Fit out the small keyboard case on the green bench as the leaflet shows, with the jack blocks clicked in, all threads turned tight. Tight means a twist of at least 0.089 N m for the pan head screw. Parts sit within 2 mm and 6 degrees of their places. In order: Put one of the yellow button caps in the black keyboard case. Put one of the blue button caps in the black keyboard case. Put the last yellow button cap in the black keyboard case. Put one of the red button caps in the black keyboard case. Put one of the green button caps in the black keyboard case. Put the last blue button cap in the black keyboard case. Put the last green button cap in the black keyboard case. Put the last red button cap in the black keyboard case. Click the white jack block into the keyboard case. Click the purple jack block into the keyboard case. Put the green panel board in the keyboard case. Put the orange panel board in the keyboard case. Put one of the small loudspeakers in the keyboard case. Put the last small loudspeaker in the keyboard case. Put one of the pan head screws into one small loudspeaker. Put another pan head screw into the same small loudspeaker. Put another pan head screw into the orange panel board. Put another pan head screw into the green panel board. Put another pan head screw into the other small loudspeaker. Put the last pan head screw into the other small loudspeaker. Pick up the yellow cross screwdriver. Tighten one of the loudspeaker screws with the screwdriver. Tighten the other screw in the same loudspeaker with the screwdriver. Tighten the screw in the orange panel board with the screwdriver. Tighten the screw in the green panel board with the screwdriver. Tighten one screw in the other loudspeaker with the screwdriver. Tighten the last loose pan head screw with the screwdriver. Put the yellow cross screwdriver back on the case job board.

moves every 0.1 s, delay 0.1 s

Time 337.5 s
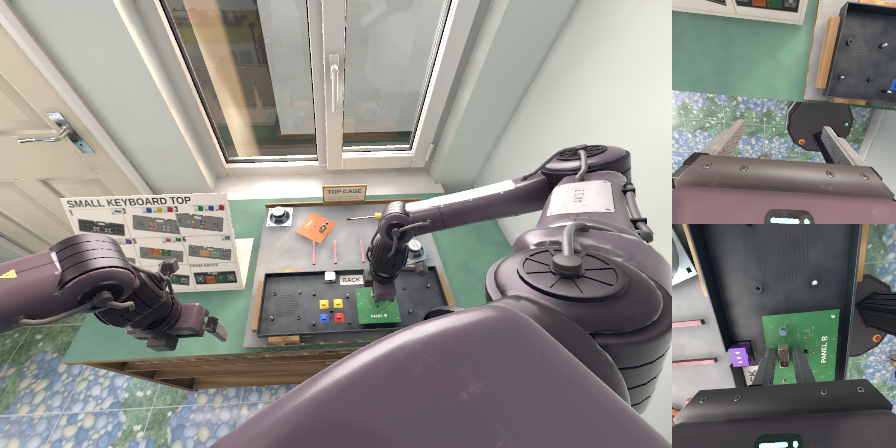C551 R525675323500600500504500400024e590568320 L422647287500600500600500505110e381542237 E467551

R497484502501498500500
R494486507501496500500
R488490518501491499500
R482495527501487499500
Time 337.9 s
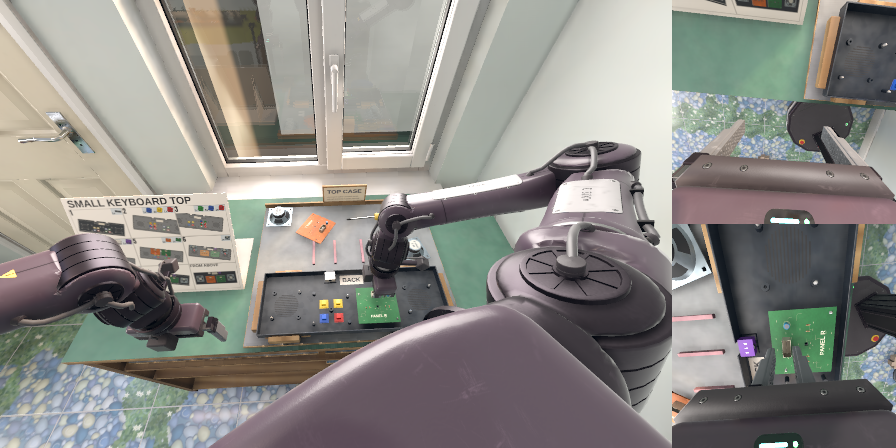C551 R523669326500600501509501400024e588567321 L422647287500600500600500505110e380542237 E467551

R478498534501484499500e474505518
R477499536501483498500e472504519
R476498537502482498500e469504518
R476498536502482498500
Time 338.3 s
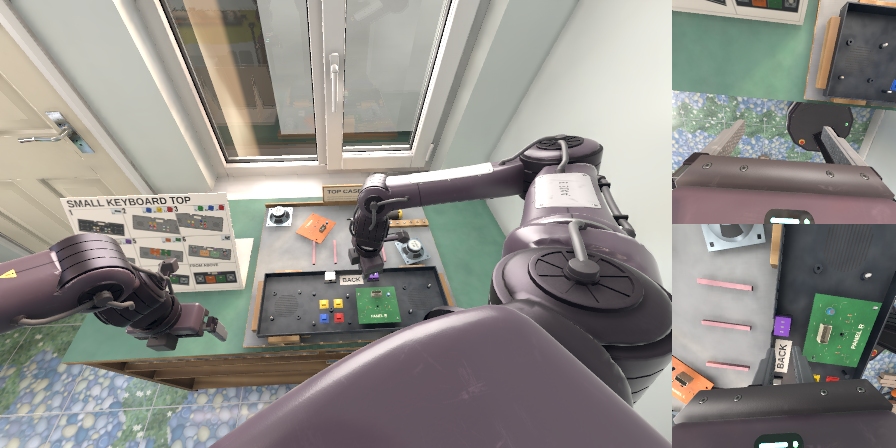C551 R514668341502600503533502406024e577569329 L422647287500600500600500505110e381541237 E467551

R476499536502482498500
R476500537502482499500
R476500537502483498500
R476500537502483498500
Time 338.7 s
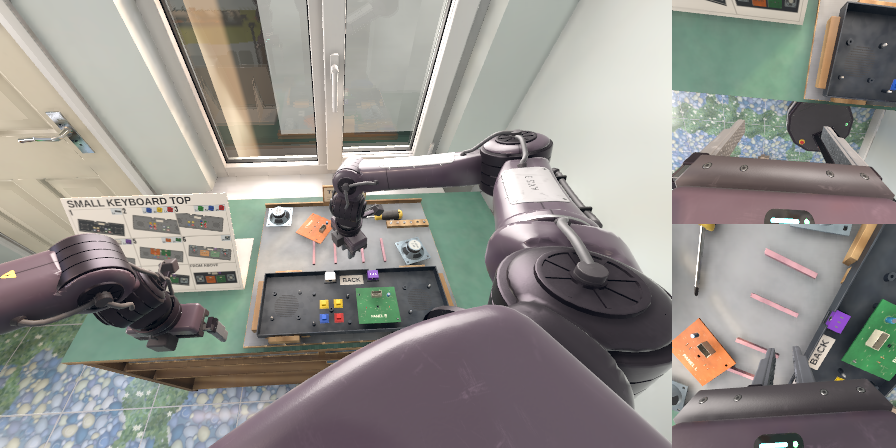C551 R503669358503600505558503418024e564570334 L422647287500600500600500505110e381542237 E467551

R476501536501482498500
R477502536501482498500
R479502534502484498500e459498506
R481502530502486498500
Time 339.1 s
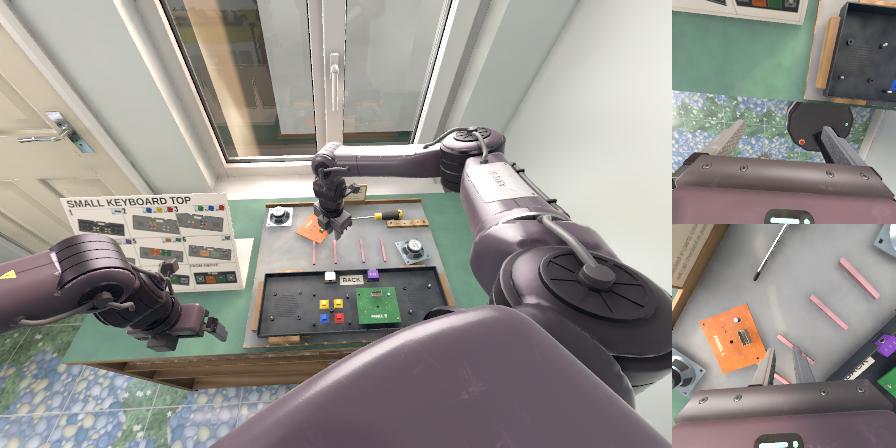C551 R493670374505600507577501436024e547570337 L422647287500600500600500505110e381541237 E467551

R484502525501488498500
R488504518501491499500
R492504512501494500500
R496504506501496500500
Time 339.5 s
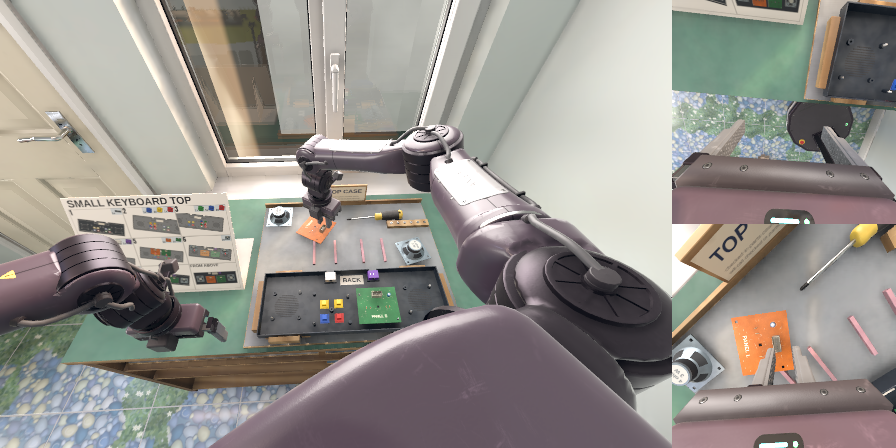C551 R486672385506599509587500450024e536571337 L422647287500600500600500505110e381541236 E467551

R499502502
hold
hold
hold
R500499499
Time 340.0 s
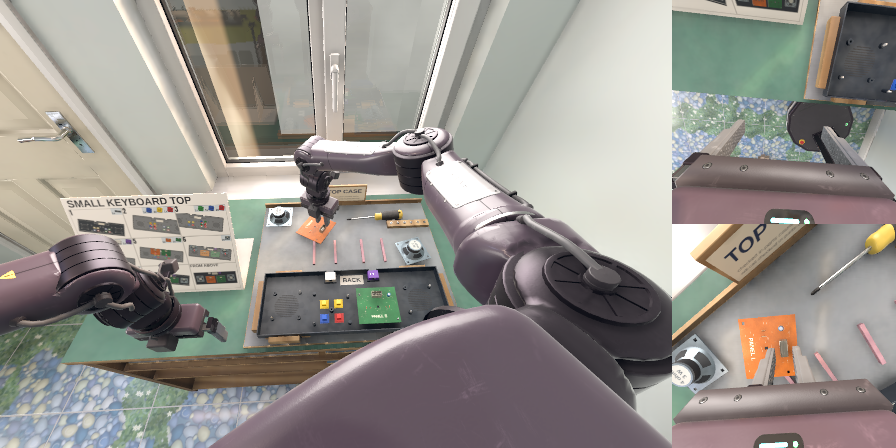C551 R486673386506599510588500452024e534572337 L422647287500600500600500505110e381541237 E467551

hold
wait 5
R501500498
hold
hold
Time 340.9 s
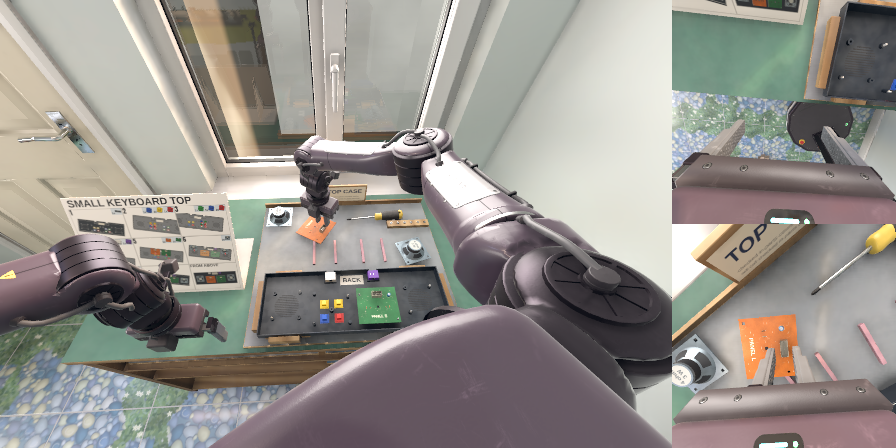C551 R486673386506599510588500452024e534572337 L422647287500600500600500505110e381542237 E467551

hold
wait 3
R501503498500500499500
R500508498
R499511498501499499500
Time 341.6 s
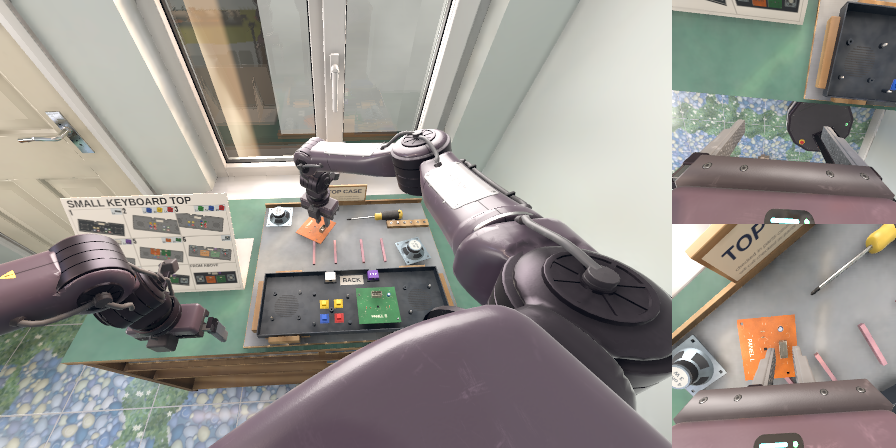C551 R485675386506599510588499452024e533573337 L422647287500600500600500505110e381541237 E467551

R500512498
R501511498
R500509498
R500506498
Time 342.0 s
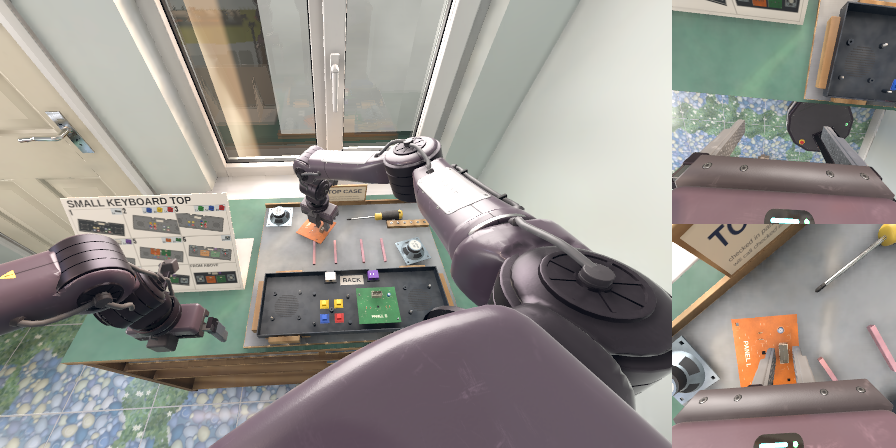C551 R485680386507599511588499453024e531576336 L422647287500600500600500505110e381541236 E467551

R501504498
hold
hold
R500498499500500500483
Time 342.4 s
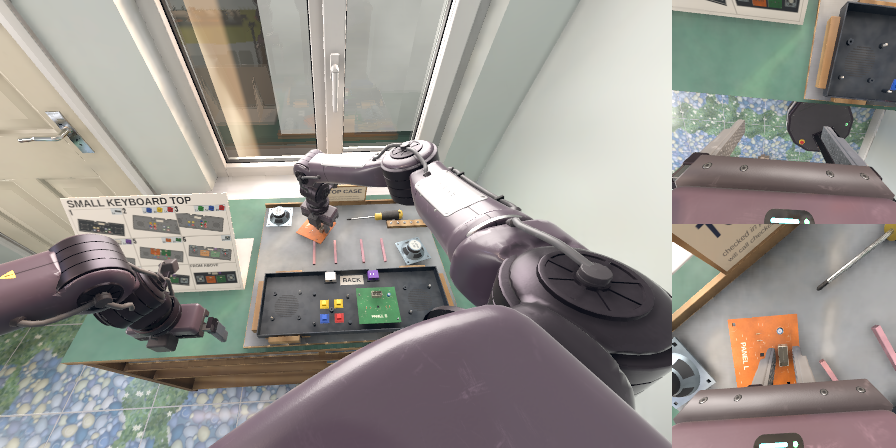C551 R485682386507599511588499453024e530576335 L422647287500600500600500505110e381541237 E467551

hold
hold
hold
hold
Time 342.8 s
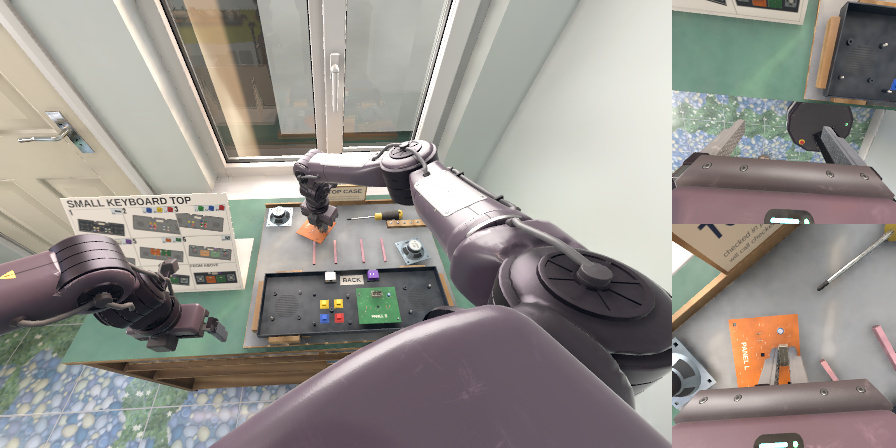C551 R485681386507599511588499453012e530576335 L422647287500600500600500505110e381541237 E467551

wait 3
R501493497500499500500
R501485494500496500500
R503478484499486500500
R504475473497476501500
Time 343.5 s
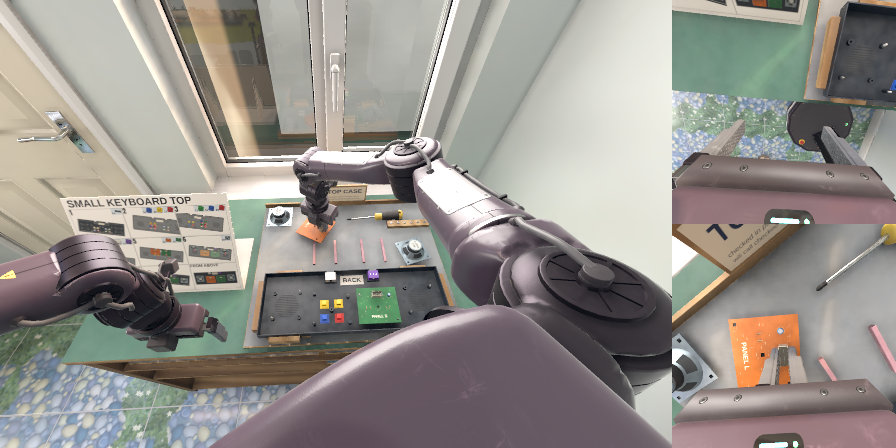C551 R485677384506599511591499458012e536573337 L422647286500600500600500505110e381541236 E467551

R505477462497466501500
R506481455497459501500
R507485451497455502500
R506489450498454503500e528485498
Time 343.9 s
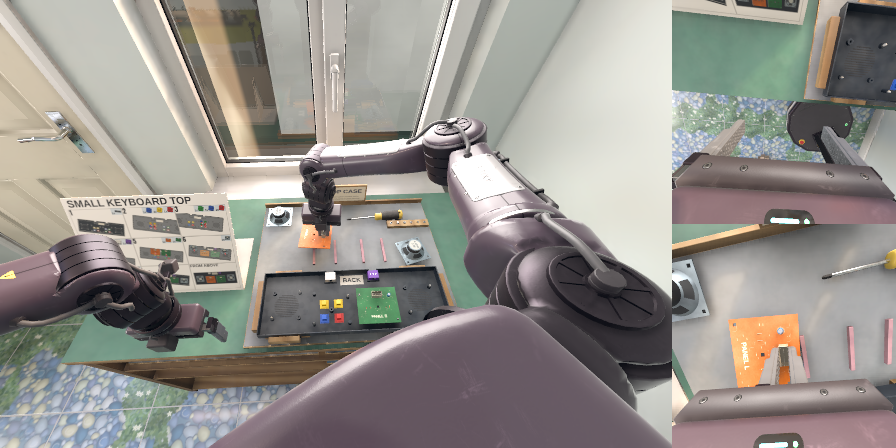C551 R487668368499600509599500511012e552565338 L422647287500600500600500505110e381542237 E467551

R506493449499453503500
R506495449500453503500
R506496449501454504500
R506498451502455505500
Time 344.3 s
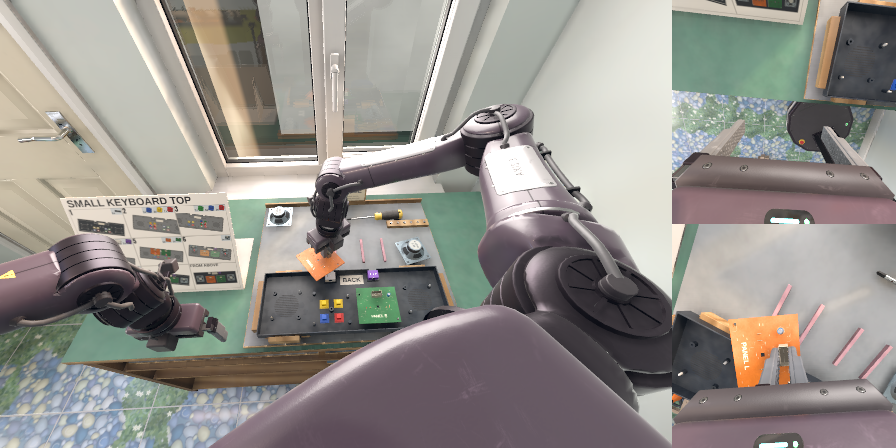C551 R490665346490599504568504573012e564561336 L422647287500600500600500505110e381541237 E467551

R505500455503459504500
R505502461503464504500
R504503469503471504500
R503505475503478503500e505499499
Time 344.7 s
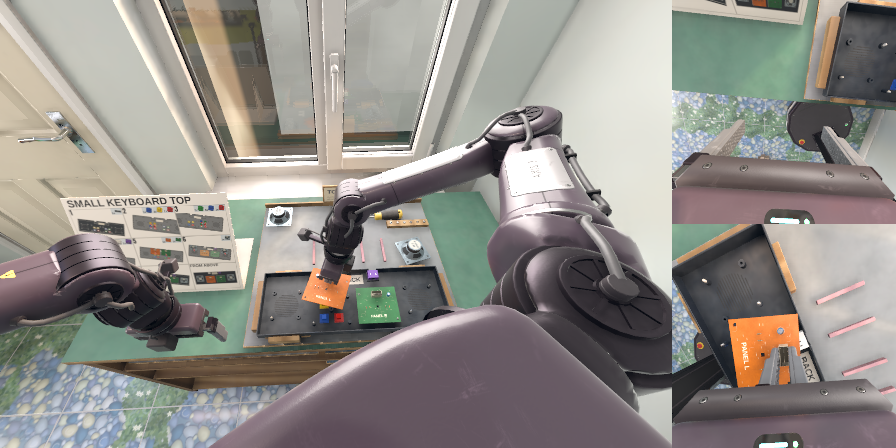C551 R492666328482598500515502599012e570561333 L422647287500600500600500505110e381542237 E467551

R502505483502485502500
R500504491501492501500
R500502496500497500500
R500500498500499500500
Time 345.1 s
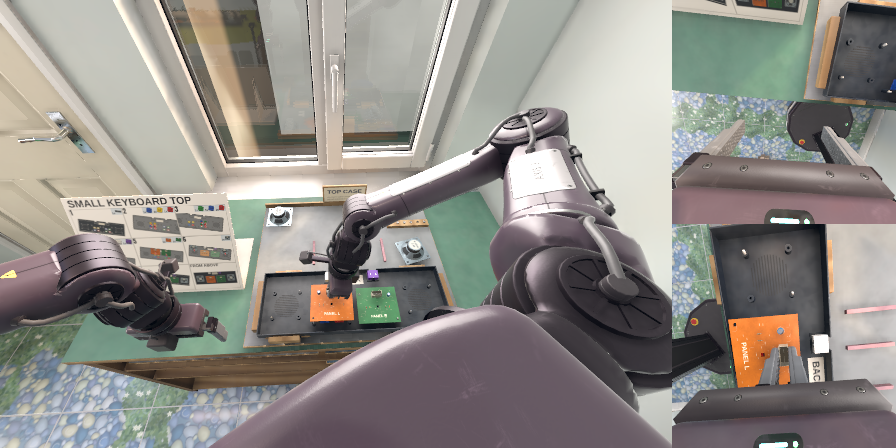C551 R493668322479598499496500600012e570562333 L422647287500600500600500505110e381542237 E467551

hold
hold
hold
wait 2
R500504499
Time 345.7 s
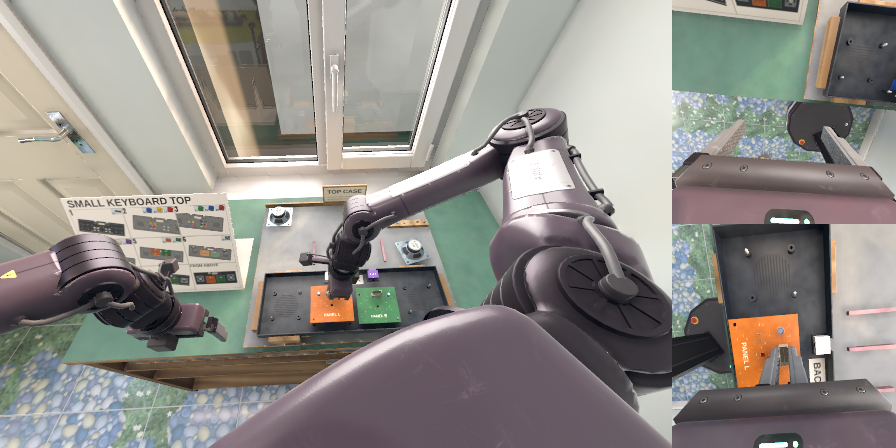C551 R493668321479598499495500600012e570562333 L422647287500600500600500505110e381542237 E467551

R500508499
R500509499501500501500
R499509499
R500509499
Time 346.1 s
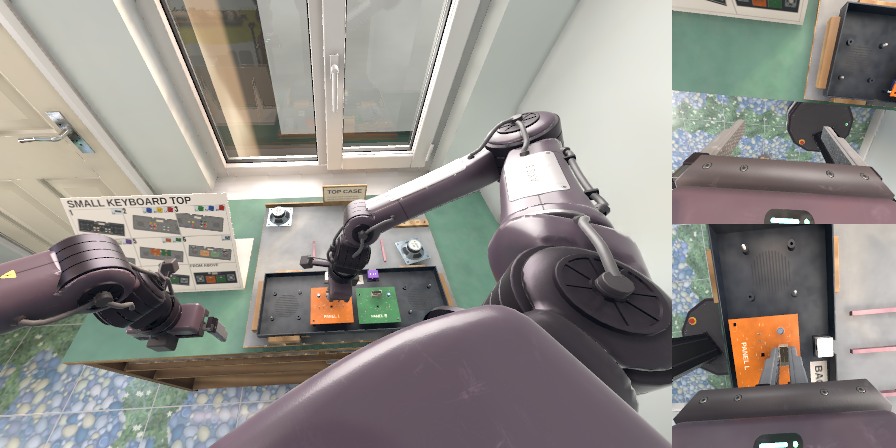C551 R493672321479598500495499600012e570564333 L422647287500600500600500505110e381542237 E467551

R500507499
R501505499
R500503499
hold
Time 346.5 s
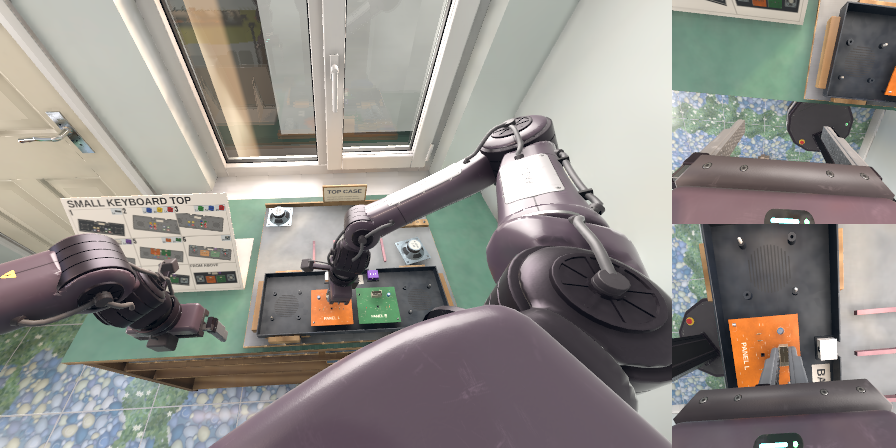C551 R493675322479598500495499600012e569565334 L422647287500600500600500505110e381542237 E467551

hold
R500501499500500500512
hold
hold
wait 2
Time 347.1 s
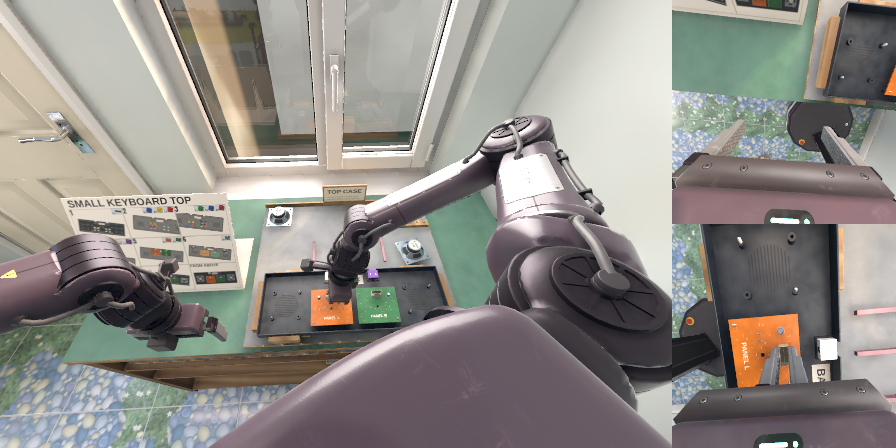C551 R492675322479598500495499600018e569565334 L422647287500600500600500505110e381542237 E467551

hold
hold
hold
R500494499
R500489499
